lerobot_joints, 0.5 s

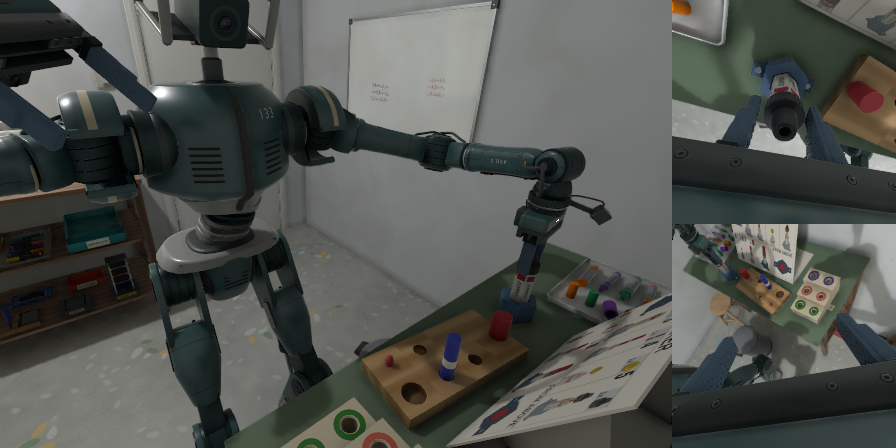R joints 82 68 -22 126 -65 92 27, 335 -211 449, 47 57 -68, 68 -72 -13, 110. L joints 63 60 -53 78 -106 99 18, 500 448 129, 0 0 -100, 11 -99 0, 50. Torso joints 385. Base. Camera 738 -234 496, -72 55 -43, 60 80 2
{"right_j1.pos": 81.8, "right_j2.pos": 68.1, "right_j3.pos": -22.2, "right_j4.pos": 125.9, "right_j5.pos": -65.0, "right_j6.pos": 92.3, "right_j7.pos": 26.8, "right_grip.pos": 100, "left_j1.pos": 62.7, "left_j2.pos": 60.2, "left_j3.pos": -53.0, "left_j4.pos": 77.5, "left_j5.pos": -105.6, "left_j6.pos": 99.2, "left_j7.pos": 17.9, "left_grip.pos": 46, "t1.pos": 385.0, "forward.pos": 0.0, "left.pos": 0.0, "turn_left.pos": 0.0}

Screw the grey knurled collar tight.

{"right_j1.pos": 81.6, "right_j2.pos": 68.2, "right_j3.pos": -22.2, "right_j4.pos": 126.0, "right_j5.pos": -65.0, "right_j6.pos": 92.1, "right_j7.pos": 26.7, "right_grip.pos": 100, "left_j1.pos": 61.1, "left_j2.pos": 59.6, "left_j3.pos": -50.2, "left_j4.pos": 77.5, "left_j5.pos": -107.1, "left_j6.pos": 100.3, "left_j7.pos": 85.0, "left_grip.pos": 46, "t1.pos": 385.7, "forward.pos": -0.1, "left.pos": 0.0, "turn_left.pos": 0.0}
